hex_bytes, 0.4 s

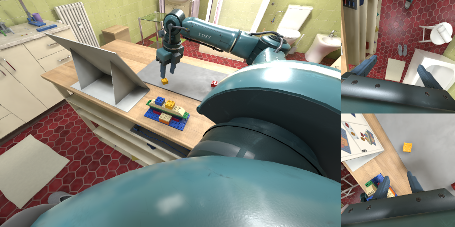R -14 333 532, -13 98 12, 73 1 69, 48. L -592 145 134, 0 100 0, -46 0 -89, 110. Base. Head -48 49. Camera 463, 0 76 65, 100 0 0

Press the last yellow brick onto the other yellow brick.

A949DCA297A668FAAD914800800800800800800000800800800800800
